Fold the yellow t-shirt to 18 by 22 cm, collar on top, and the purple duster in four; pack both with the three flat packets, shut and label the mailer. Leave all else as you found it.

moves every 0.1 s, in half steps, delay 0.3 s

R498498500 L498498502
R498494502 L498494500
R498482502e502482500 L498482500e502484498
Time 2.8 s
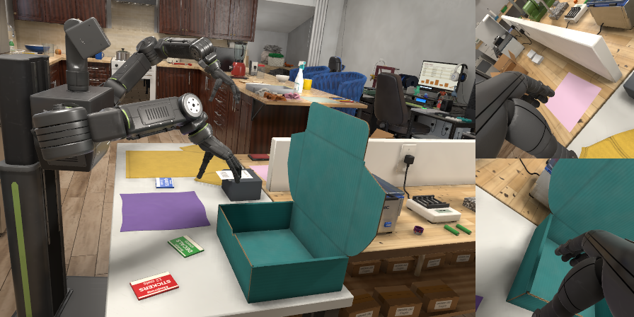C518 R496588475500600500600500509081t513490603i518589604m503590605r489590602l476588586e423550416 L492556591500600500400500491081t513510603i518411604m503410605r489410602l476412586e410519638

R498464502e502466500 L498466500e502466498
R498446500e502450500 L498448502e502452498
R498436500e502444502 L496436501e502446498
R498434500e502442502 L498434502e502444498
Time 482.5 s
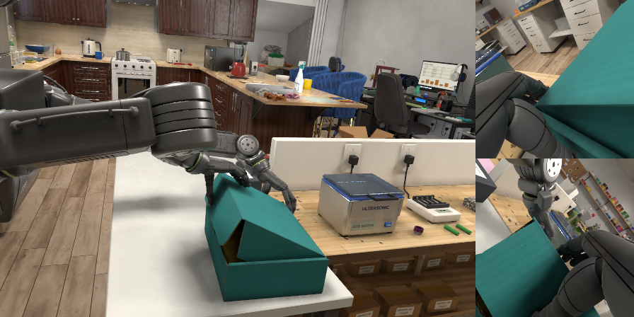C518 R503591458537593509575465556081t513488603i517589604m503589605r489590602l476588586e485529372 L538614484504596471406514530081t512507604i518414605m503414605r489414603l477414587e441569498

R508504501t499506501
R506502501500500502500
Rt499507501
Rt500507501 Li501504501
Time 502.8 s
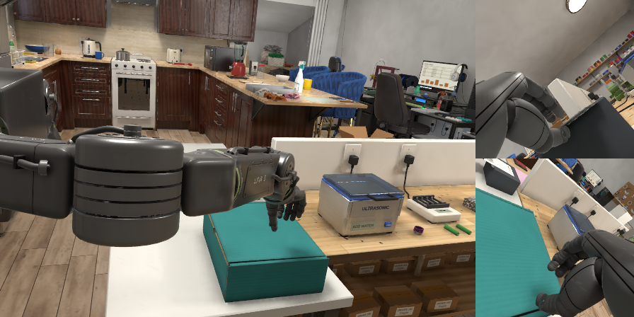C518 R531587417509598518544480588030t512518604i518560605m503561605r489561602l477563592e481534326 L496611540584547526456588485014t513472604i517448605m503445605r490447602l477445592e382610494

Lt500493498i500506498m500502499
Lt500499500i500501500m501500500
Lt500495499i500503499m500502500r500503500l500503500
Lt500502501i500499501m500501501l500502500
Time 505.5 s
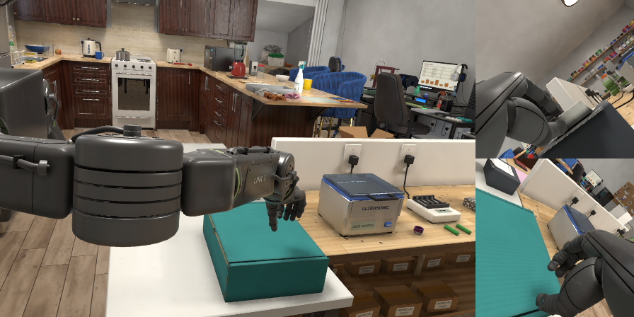C518 R531587417509598518544480588030t512518604i518560605m503561605r489561602l477563592e481534326 L497608541581553525450585483000t513464603i518456605m503454604r490456603l477457592e380605502

L508476501499500508500e501454547
L508476501497500507500e504454545
L508476501497500507500t501491497r500501499
L508474501
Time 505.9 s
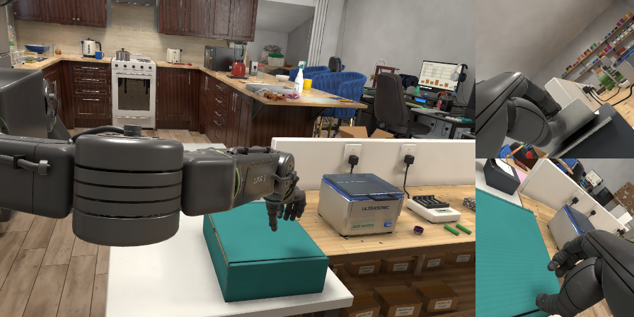C518 R531587417509598518544480588030t512518604i518560605m503561605r489561602l477563592e481534326 L499604541578558524445581481000t513464603i518455605m503454604r490459602l477457592e379597512

L508476501499500506500
L508474501
L507476503499500504500
L508476501
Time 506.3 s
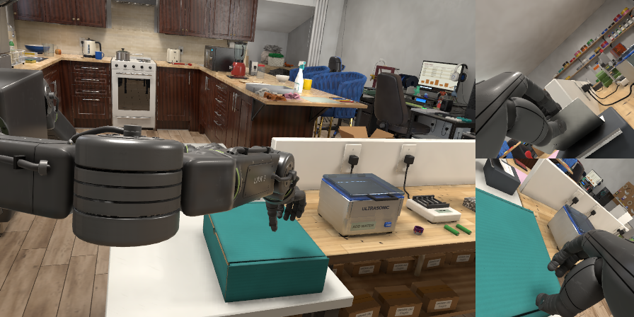C518 R531587417509598518544480588030t512518604i518560605m503561605r489561602l477563592e481534325 L500601542575562523442579480000t513463603i518455605m503454605r490459601l477457592e380591518

L508476501499500504500
L506474501
L502476500
L502476500
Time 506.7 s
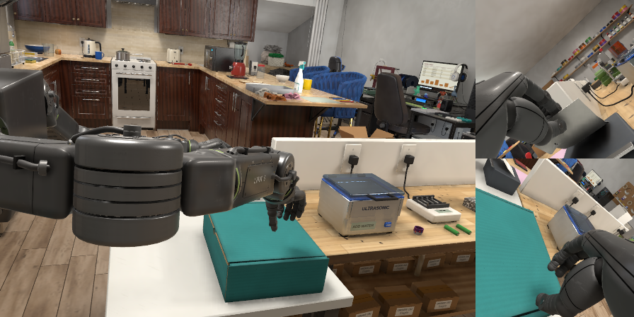C518 R531587417509598518544480588030t512518604i518560605m503561605r489561602l477563592e481534325 L502597542574563523440578480000t513463603i518455605m503454605r490459601l477457592e381587520

L500476500
L500476500
L500478498
L500482498
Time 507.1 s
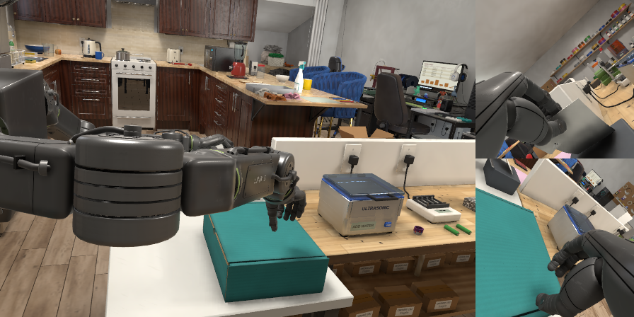C518 R531587417509598518544480588030t512518604i518560605m503561605r489561602l477563592e481534325 L503593543573564523439577480000t513463603i518455605m503454605r490459601l477457592e382582523

L498486498t502490496i499509496m500503499l500501500
L498490500
hold
hold
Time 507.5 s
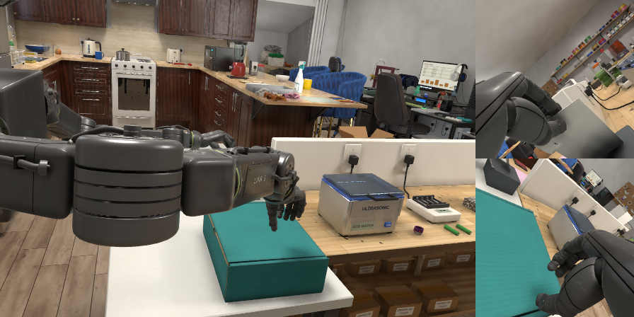C518 R531587417509598518544480588030t512518604i518560605m503561605r489561602l477563592e481534325 L503590543573564523439577480000t513463603i518455605m503454605r490459601l477457592e382580525

L498498498
hold
hold
L497482493
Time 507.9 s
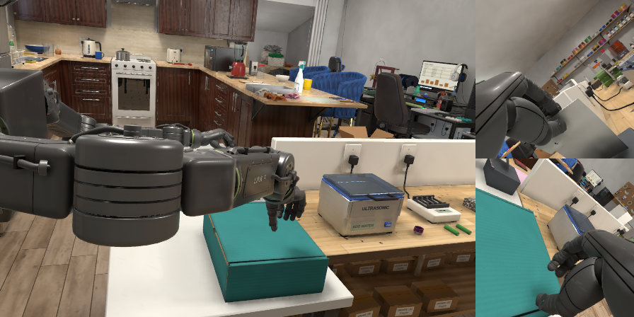C518 R531587417509598518544480588030t512518604i518560605m503561605r489561602l477563592e481534325 L503589543573564523439577480000t513463603i518455605m503454605r490459601l477458592e382580525

L496466487
L498452477
L498448465
L504452448
L506460434502502500500
L511468421e522498500
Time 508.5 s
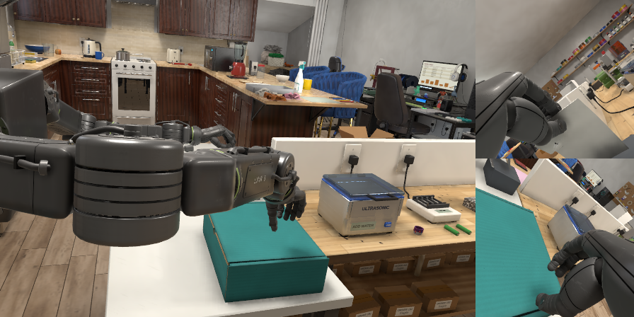C518 R531587417509598518544480588030t512518604i518560605m503561605r489561602l477563592e481534325 L503584541573564523439577480000t513463603i518456605m503454605r490459601l477458592e382576527

L513474411
L516478405
L517484401500502500500
L518488402
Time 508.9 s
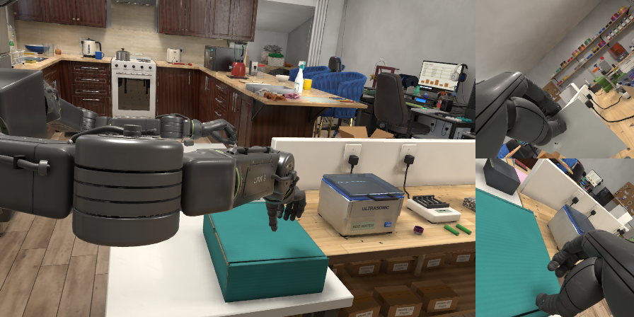C518 R531587417509598518544480588030t512518604i518560605m503561605r489561602l477563592e481534325 L504579532573564523439577480000t513463603i518456605m503454605r490459601l477458592e383575527

L520492404502502500500
L522494406
L521498410e555532468
L521498410500502500500
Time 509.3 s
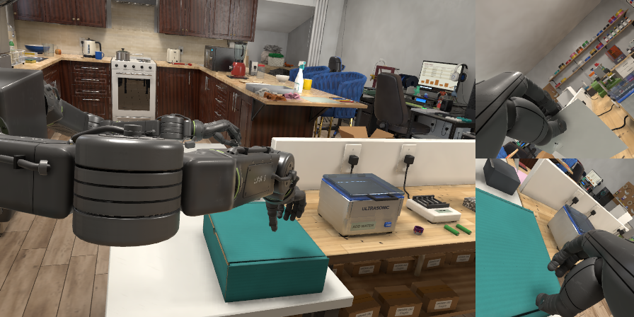C518 R531587417509598518544480588030t512518604i518560605m503561605r489561602l477563592e481534326 L508576514573564523439577481000t513463603i518456605m503454605r490459601l477458592e392581523

L521498410
L521498410
L521500410502502500500
L521500410t501491496m500504498
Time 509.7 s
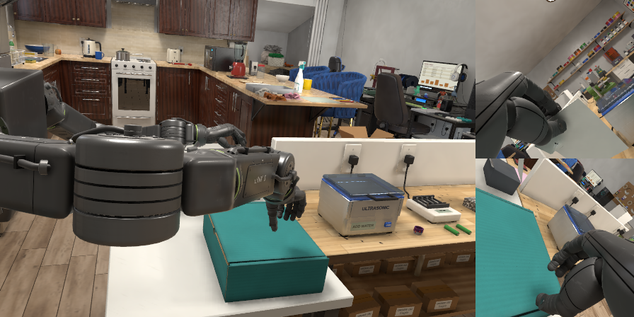C518 R531587417509598518544480588030t512518604i518560605m503561605r489561602l477563592e481533326 L511576502573564523438577481000t513463603i518456605m503454605r490459601l477458592e398585519

L521500410e558524450
L523502411
L523500413500502500500
L523502413
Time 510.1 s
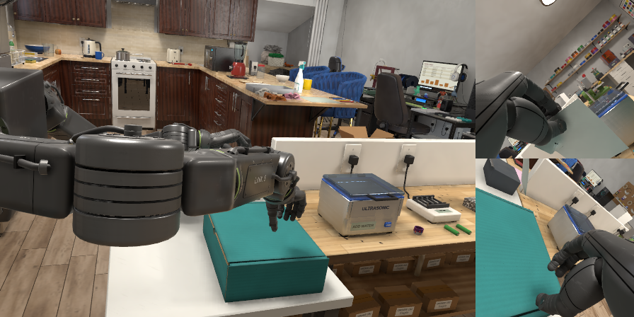C518 R531587417509598518544480588030t512518604i518560605m503561605r489561602l477563592e481533325 L515576487573564523438577482000t513463603i518456605m503454605r490459601l477458592e407591512

L523502413
L523502413e550512440
L522502417
L515502440
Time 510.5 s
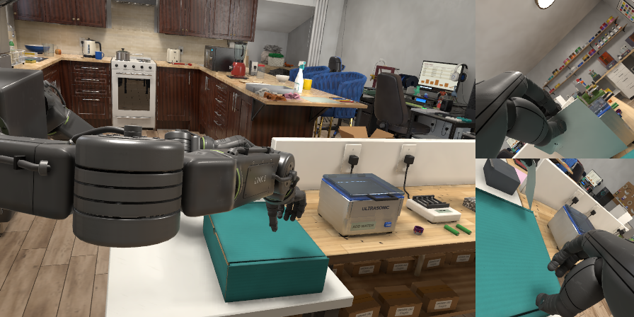C518 R531587417509598518544480588030t512518604i518560605m503561605r489561602l477563592e481533325 L519576473573564523438577483000t513464603i518456605m503454605r490459601l477458592e416594503

hold
L500500488500502500500
R498498502
hold
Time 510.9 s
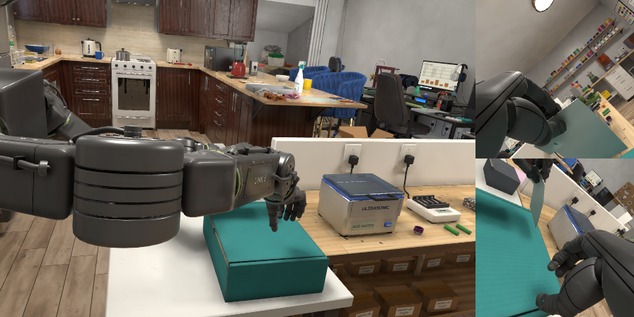C518 R531587417509598518544480588030t512518604i518560605m503561605r489561602l477563592e481533325 L523577459573564522438577483000t513464603i518456605m503454605r490459601l477458592e424596492

hold
hold
hold
L497498504
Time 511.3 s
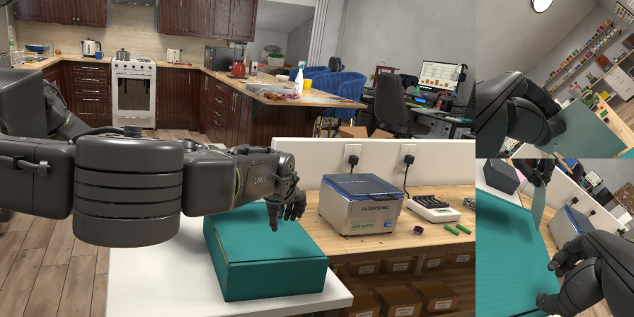C518 R531587417509598518544480588030t512518604i518560605m503561605r489561602l477563592e481534325 L523577458573564522438576484000t513464603i518456605m503454605r490459601l477458592e425596492

hold
hold
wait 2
L508508469
L515516440498502500500
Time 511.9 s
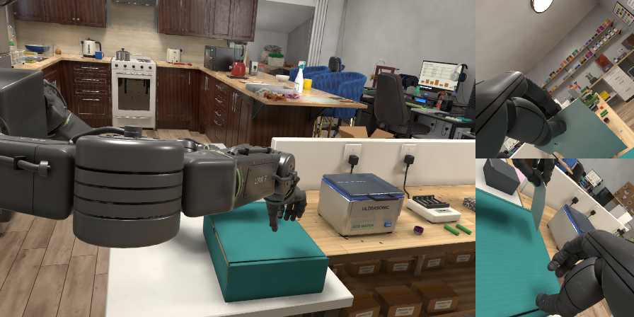C518 R531587417509598518544480588030t512518604i518560605m503561605r489561602l477563592e481534326 L523577458573564522438576484000t513464603i518456605m503454605r490459601l477458592e424596492

L516522434
L512528447498504498500
L506530471e501508482
L500532488e495506493
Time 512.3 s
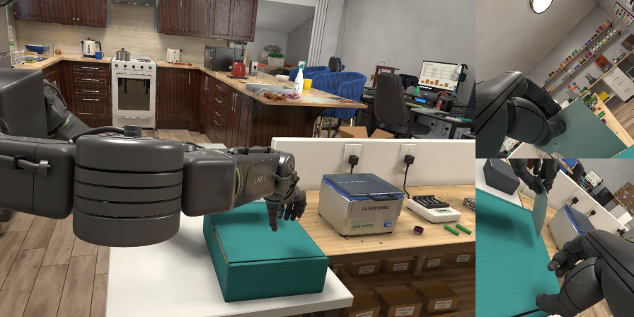C518 R531587417509598518544480588030t512518604i518560605m503561605r489561602l477563592e481534326 L525579453573565521438576484000t513464603i518456605m503454605r490459601l477458592e426597489

L497526495
L496522499
L492516499
L486514497
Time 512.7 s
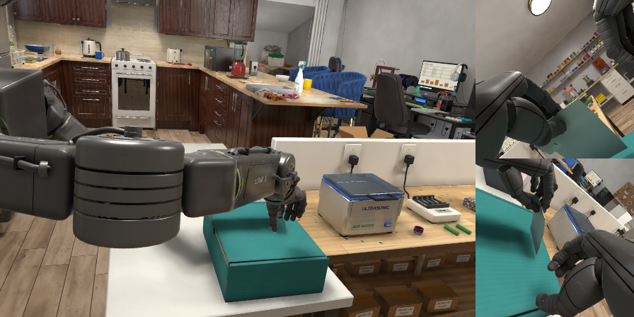C518 R531587417509598518544480588030t512518604i518560605m503561605r489561602l477563592e481533326 L526584448574564520438577484000t513464603i518456605m503454605r490459601l477458592e426599485

L480514496
L476516496501500496500
L474520495
L472522495501500494500
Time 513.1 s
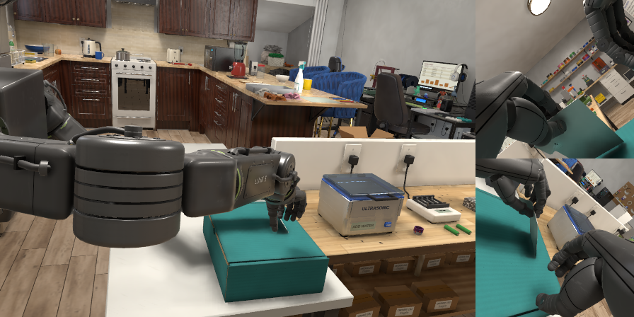C518 R531587417509598518544480588030t512518604i518560605m503561605r489561602l477563592e481533326 L525587447574564520438577484000t513464603i518456605m503454605r490459601l477458592e425600485

L473524493501500494500
L475526493501500494500
L476528496501500494500
L478530496501500494500
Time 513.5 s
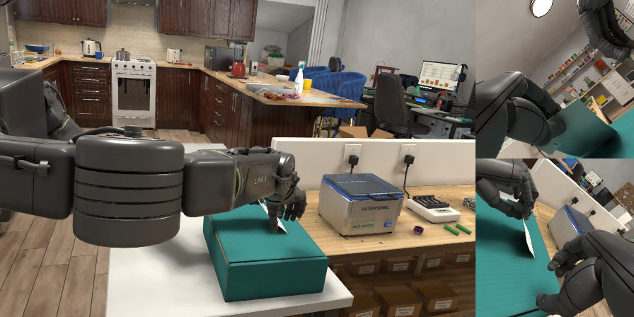C518 R531587417509598518544480588030t512518604i518560605m503561605r489561602l477563592e481533326 L521590446576562520440578484000t513464603i518456605m503454605r490459601l477458592e422602485

L480530496
L482530497e486508501
L486526497e489506502
L490526498e492506500
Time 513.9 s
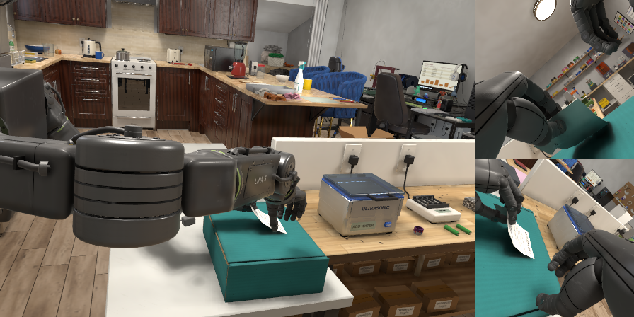C518 R531587417509598518544480588030t512518604i518560605m503561605r489561602l477563592e481533326 L518595445578559521443580485000t513464603i518456605m503454605r490459601l477458592e417605485

L492524499e492506499
L492520499e492504499
L494516501e494502499
L496512501e496502499
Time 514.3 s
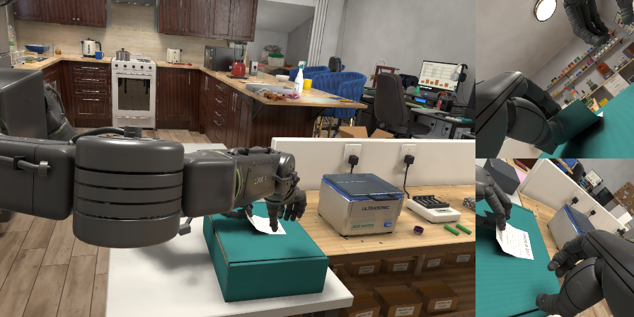C518 R531587417509598518544480588030t512518604i518560605m503561605r489561602l477563592e481534326 L516599445578559521443581485000t513464603i518456605m503454605r490459601l477458592e415607485

Le498502500
L498504502
hold
hold
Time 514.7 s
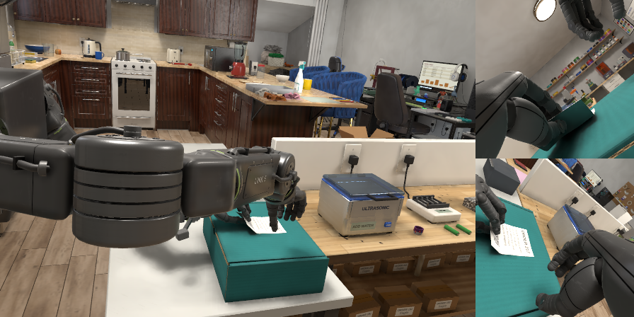C518 R531587417509598518544480588030t512518604i518560605m503561605r489561602l477563592e481534326 L515602444578559521443581485000t513464603i518456605m503454604r490458601l477458592e413607485

hold
R498500510498498500500
R501504518496494499500t500499500i500501500m500501500r500501500l500501500
R504508531494488499500
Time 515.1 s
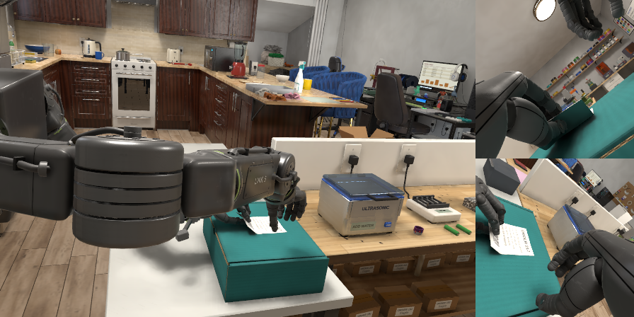C518 R531587417509598518544480588030t512518604i518560605m503561605r489561602l477563592e481534326 L515602445578559521443581485000t513464603i518456605m503455604r490458602l477458592e413608485

R506510542492484499500t500498500i500502500m500502500l500502500
R505512548490480498500r500501500l500501500 Lt501491497m501503499
R505512550489480496500t501498500i500502500r500502500l500501500
R505514550489480496500l500501500
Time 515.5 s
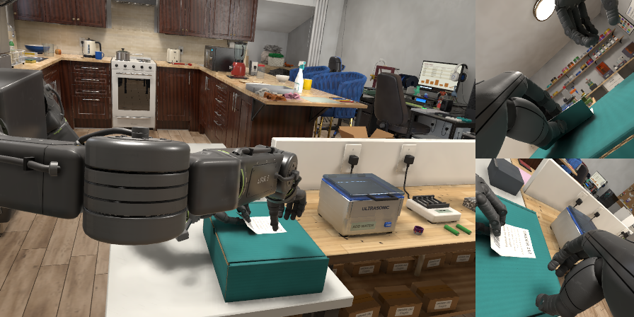C518 R532588421508598516539482590032t512517604i518561605m503562605r489562602l477564592e483535330 L515602445578559521443581485000t513464603i518456605m503455604r490458602l477458592e413608485

R503514549489480496500t500498500m500501500l500502500
R501516549488480498500
R501516549488480498500i500501500m500502500r500501500e512514567
R499518549488480498500e509514569
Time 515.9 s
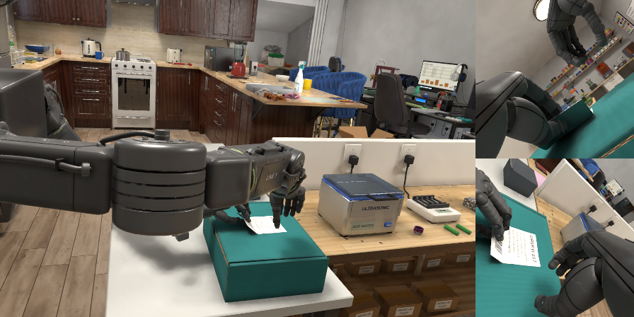C518 R533590429508599510528488595035t513516604i518563605m503563605r489564602l477565592e486538340 L515603445578559521443581485000t513464603i518456605m504455604r490458602l477458592e413608485

R499516551489480496500e505512568
R496518552491484496500e504514568
R496516554492488499500e501516569
R494518554494490499500e500518567 Lt500491496m500502499r501503499
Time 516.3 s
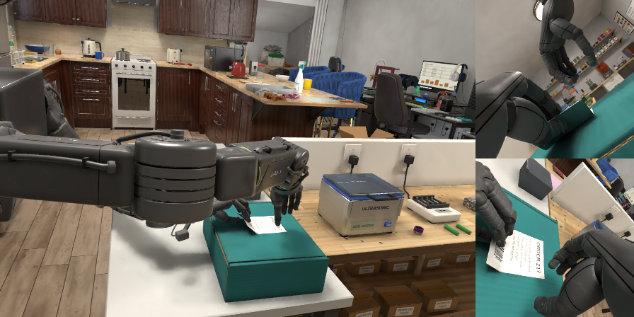C518 R534593436508600505518493598037t512515604i518564605m503565605r489565602l477566592e487539348 L515603445578559521443581485000t513464603i518456605m504455604r490458602l477458592e413607484

R494518554494492499500e497518569
R493522550496492497500e495516560
R492524541496492497500e494522554 L498500500
R495526528496494497500e494518542
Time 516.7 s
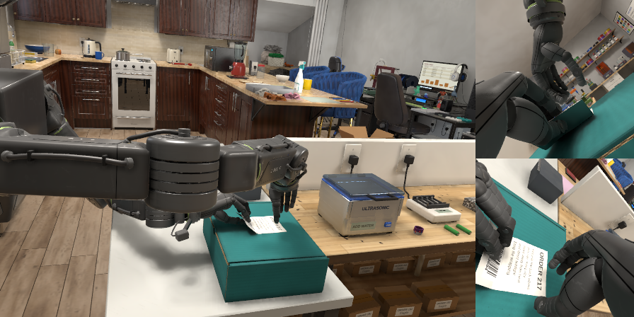C518 R534596444509600501510498599037t512515604i518564605m503565605r489565602l477566592e488541359 L515602445578559521443581485000t513464603i518456605m504455604r490458602l477458592e413608485

R497526514
R497526504498498500500
R498522502
R498518500
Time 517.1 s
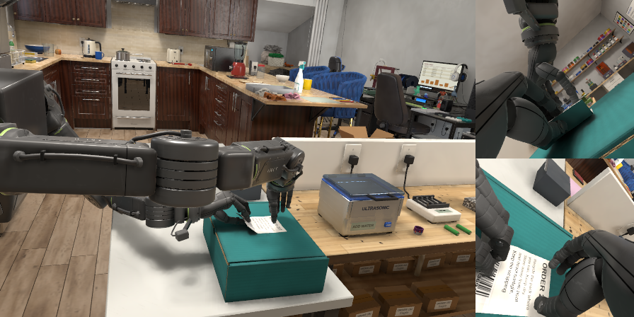C518 R533600451510600499506500600037t512515604i518564605m503565605r489565602l477566592e487544367 L515602445578559521443581485000t513464603i518456605m504455604r490459602l477458592e413608485

R498516500
R498512498
R498508500
hold
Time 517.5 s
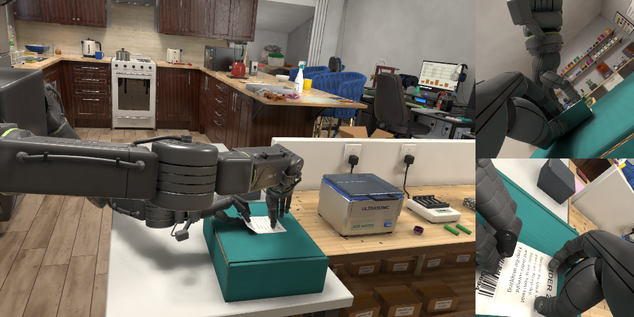C518 R533604451510600499506501600037t512515604i518564605m503565605r489565602l477566592e487547369 L515603445578559521443581485000t513464603i518456605m504455604r490459602l477458592e413607484

Ri500501501
Lm500501500
hold
hold
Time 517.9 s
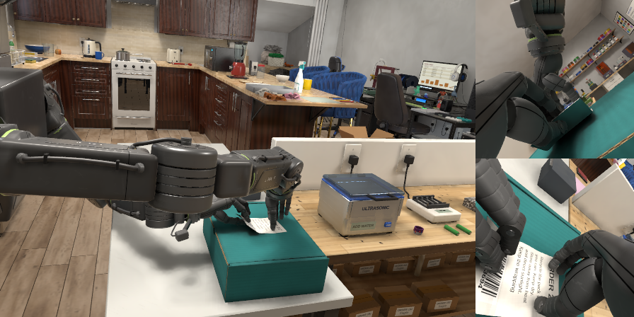C518 R533605451510600499506500600037t512515604i518564605m503565605r489565602l477566592e487547370 L515603445578559521443581485000t513464603i518456605m504455604r490459601l477458592e413607484

Ri500503500 L500496500t500493498i499507498
L500494500t500498499i500502499m500501500r500501500
L502494500t500501500i500499500m500499500r500499500
Ri500503501 L502494500t500499500i500500499m500500499r500499500
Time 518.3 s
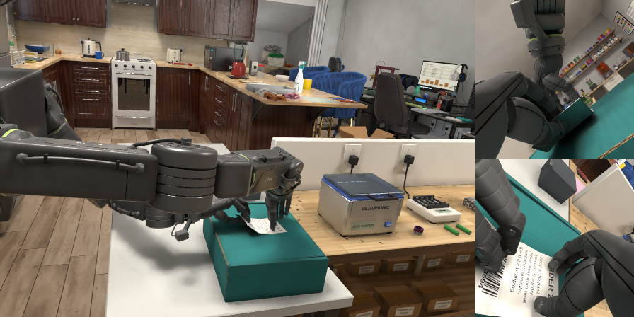C518 R533605451510600499506500600037t512515604i518563605m503565605r489565602l477566592e486548370 L515603445578559521443581485000t513464603i518456605m504455605r490460601l477458592e413607484

L502494500t500501500i500499500m500499500l500499500
L498494500t500499500i500501500
Ri500504500 L494494499t500503499i500497500m500496500r500496500l500496500
L490494498t500503500i500497500m500497500
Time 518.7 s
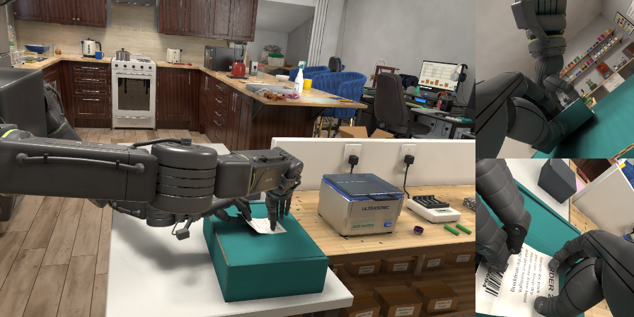C518 R533605451510600499506500600037t512515604i518564605m503565605r489565602l477566592e486548370 L516602445578559521443581485000t513465604i517454605m504455604r490459601l477458592e414607484

L487494495t500511500i500491500m500492500r500490500l500489500
L481494494t500507500i500496500m500497500r500493501l501494500
R496502497 L475492491t501513500i500492500m500492501r500491501l500489500
L471492491t502508500i500497500m500497500r499494501
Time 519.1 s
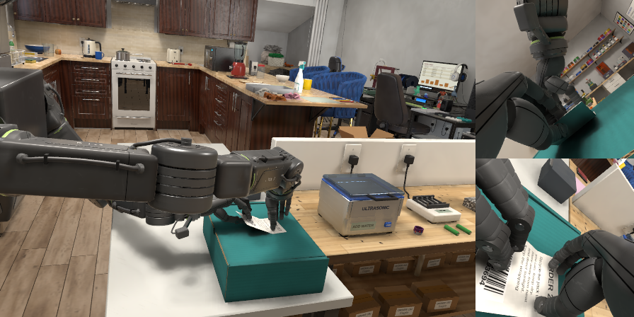C518 R533605451510600499506500600038t512515604i518565605m503565605r489565602l477566592e486548370 L515601445578559521443581485007t512470604i518451605m504451604r490454601l477453592e413607485

L471490492t501508501i500492501m500492501r499490500l500492500
L473490493i500493500m500492500r499490500l500491500
L480492496
Ri501500501 L488494498
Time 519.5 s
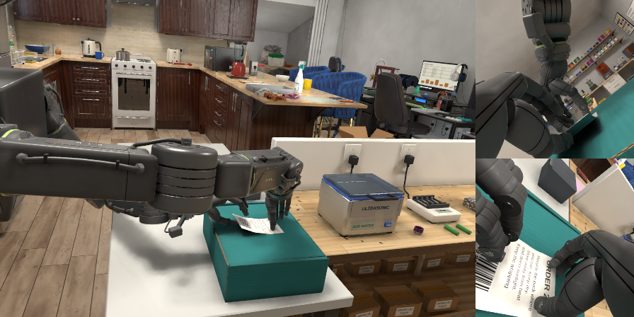C518 R533605451510600499506500600038t512515604i517566605m503565605r489565602l477566592e487548369 L511600444578559521443581485024t513481604i518444605m504445605r490446602l477443592e412608485

hold
hold
hold
R498504498502500500500i500499500 L484498497500500502500e499502504
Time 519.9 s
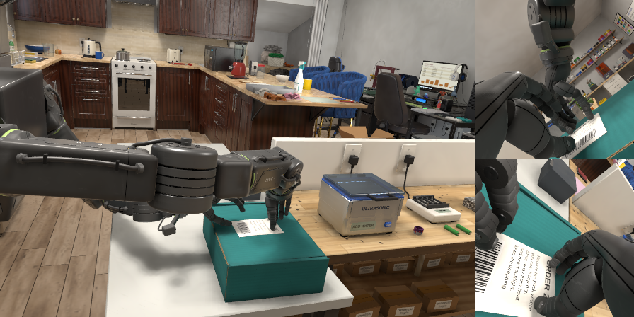C518 R533605451510600499506500600038t512515604i518566606m503565605r489565602l477566592e487548369 L508599443578559521443581485034t513484604i518438605m504437605r489437602l477436592e410609485

R498504498504500499500 L469498494499500504500
R496506497504498499500 L447498492499500508500e465518491
R496506497506498499500 L434498492498500510500e443530477
Ri500499499 L429498497498498512500e433532469
R498506498506500499500 L432502504495498513500e430530471
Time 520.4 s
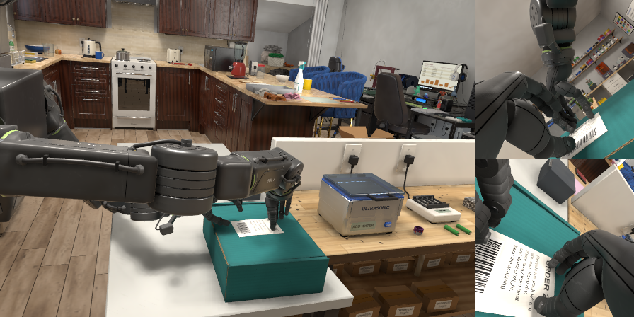C518 R533605451510600501506499600038t512515604i518565606m503565605r489565602l477566592e487548369 L506599443578560520442580485034t513484605i518438605m504437605r489437602l477436592e409609485

R498506498t501499501 L438516517495498515500e426522482
L442534526495500517500e429514501
L454552530497500518500e438504515
L467562526497500518500e451500521
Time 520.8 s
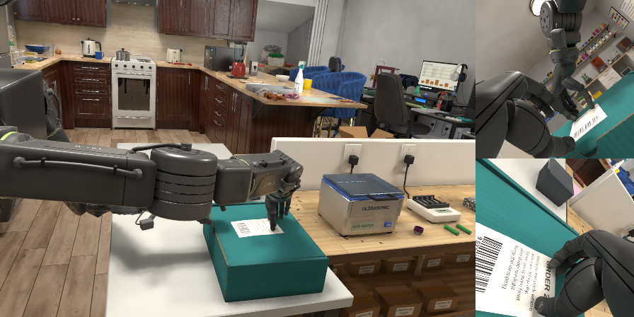C518 R533605451510599504505496600037t512515604i518564605m503565605r489565602l477566592e487549367 L496599442574565520437576484034t513484605i518438605m504437605r489437602l477436592e399614482

L486568518e467498514
Rt502498500 L502570511e478498508
L511558508e489500502
L511544504e498500502
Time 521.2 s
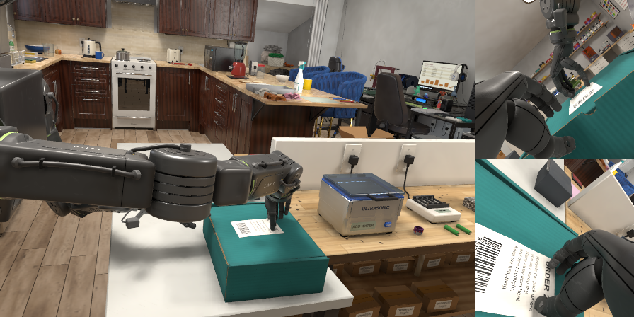C518 R533605451511599505505495600037t512515604i518564605m503565605r489565602l477566592e487549367 L487607447566573518429568482034t513484605i518438605m504437605r489437602l477436592e387615484

Rt502498501 L507524503
hold
Rt503498501 L506506501
Lm499498501
